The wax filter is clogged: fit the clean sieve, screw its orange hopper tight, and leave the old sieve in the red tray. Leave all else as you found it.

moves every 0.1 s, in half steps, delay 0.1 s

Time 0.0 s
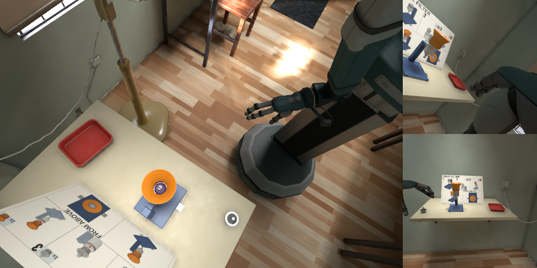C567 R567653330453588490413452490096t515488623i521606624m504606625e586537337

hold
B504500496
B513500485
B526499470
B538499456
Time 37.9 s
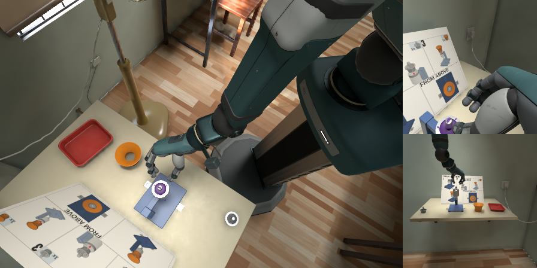C567 R489640278483583446405500530028t515526624i521569625m504569625e545513307

R497510493500498500500t500503500i500497500m500498500
R494520487t500502501i500498500
R496528481500496500500t500503500i500497500
R496530479500496500500t500501500m500498500
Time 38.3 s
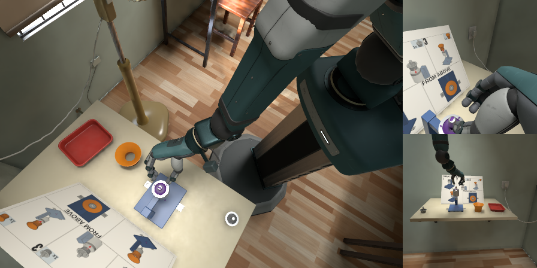C567 R488643276484583446404500529024t515527624i521566625m504567625e544515306

R495528483500496500500t500503499i500497499
R497522485t500499500i500499500m501500500
R498512491t500499500m500499500
Rt500499501i500501501
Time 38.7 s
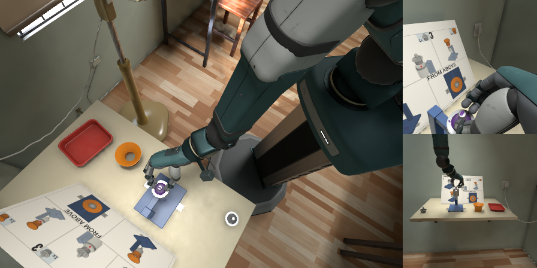C567 R487648272485583446404500527021t515529624i521564625m504566625e540520303

R500500500i500501500
R500500500t500504500i500495500m500495500
Rt500506500i500494500
Rm500495500
Rt500505500i500494500m500495500
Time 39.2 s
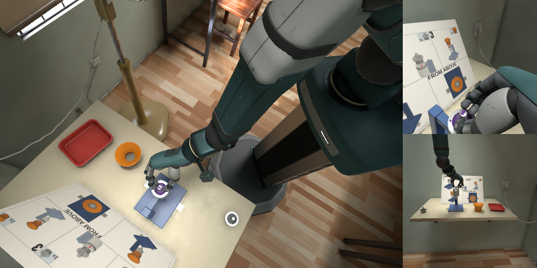C567 R487648272485583446404500527015t515531624i521561626m504562625e540521302

Rt500505500i500494500m500495500
Rt500501500i500499500m500495500
Rm500495500
Rt500500499i500500499m500495500
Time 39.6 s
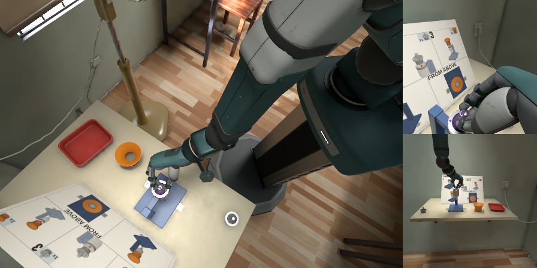C567 R487648272485583446404500527008t515534625i521558627m504556625e540521302

Rt500507498i500492498m500499499
Rt501512496i499490497m500499498
R500496500t501514496i499490497
R500482500
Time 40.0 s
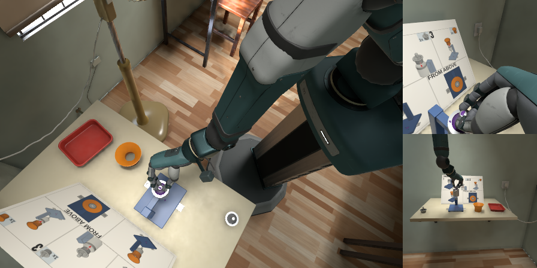C567 R487648272485583446404500527006t515535624i522557626m504554625e540521302

R500468500t502511497m500497498
R500462500
R500464500
R500476500
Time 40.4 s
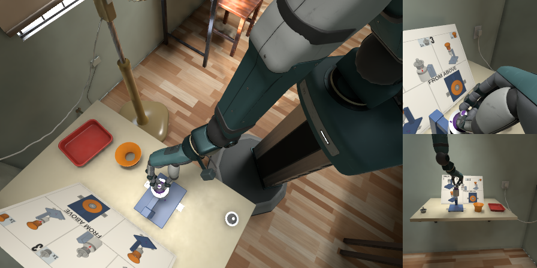C567 R487643272485583446404500527005t514536624i521557626m504555625e543516304

hold
hold
hold
hold
R482498511500504500500
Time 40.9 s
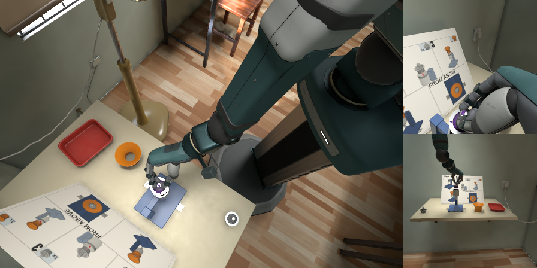C567 R487640272485583446404500527005t514536624i521557626m503554625e545513304

R461498525500508500500
R437496541500512498500
R419496552500516498500
R410494558500518498500t503512497i499490497m501497499
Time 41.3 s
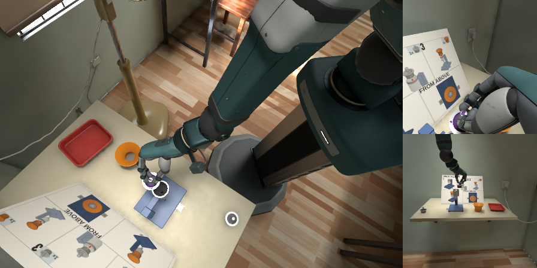C567 R479640277483583447405501532005t514535624i521557626m503554625e543514307

R407496562500518498500t503513496i499489496
R408504564500516498500t503515495i499488495m501496498
R408512564500516498500i499487495
R411524562500514498500
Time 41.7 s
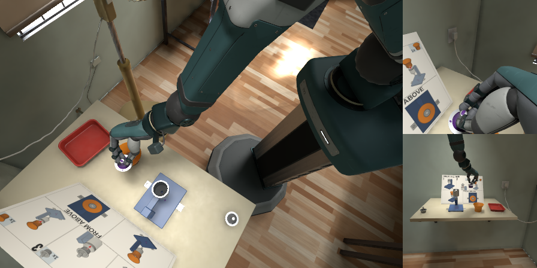C567 R460639289478583449410503544005t515536624i521557626m504555625e538518314

R413534561500512500500
R415542559500512500500
R417548560500512500500
R418552558500510500500
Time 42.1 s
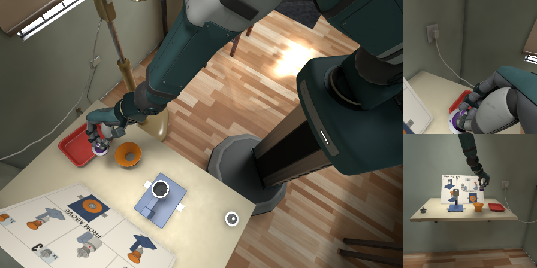C567 R441646301474583451415504552005t515536624i522557626m504555625e529530319

R418552558500510500500
R418552558500510500500
R422554554500510500500
R436566547500508500500
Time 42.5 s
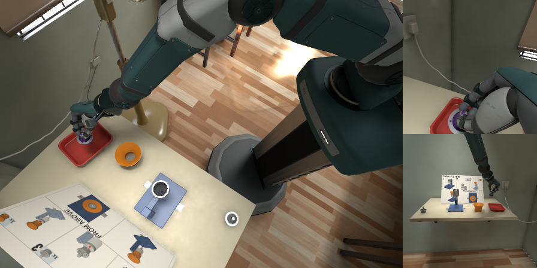C567 R423657313472584453419505558005t515536624i522557626m504555625e521548325

R453574534500506500500
R476568520
R494552509
R502528502
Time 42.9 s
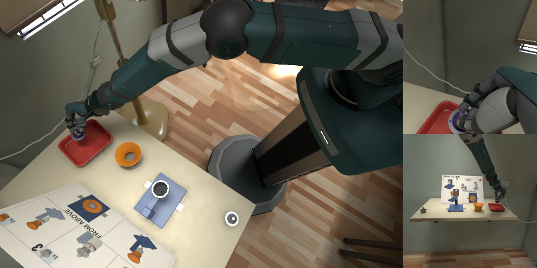C567 R412672320471584454421506562005t515536624i522557626m504555625e518568328

Rt503510497i498490497m500496498
hold
hold
R502522502498502502500m500497498
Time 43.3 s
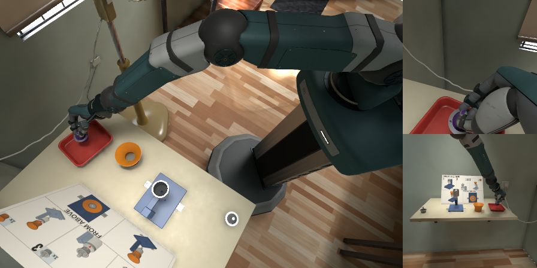C567 R413675320470584454421506562005t515536624i521557626m504554625e518572328

R504542503
R504544503498502500500t503512497
R500534502t502508498i500492497m501498499
R502520500t501503499i500497499m500499500
